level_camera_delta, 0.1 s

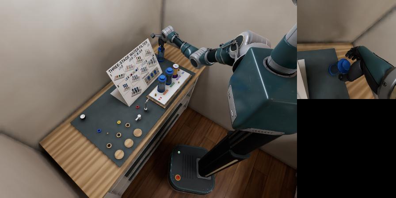R 102 808 1069, 0 100 -1, -13 0 99, 70, tips 15 4 124, 21 89 125, 4 89 125, -12 90 122, -28 91 109. Base. Camera 954, 0 82 57, 100 0 0

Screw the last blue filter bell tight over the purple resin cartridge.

R499519500500500500492t500505500i500495500m500495500r500496500l501494501 B500500500
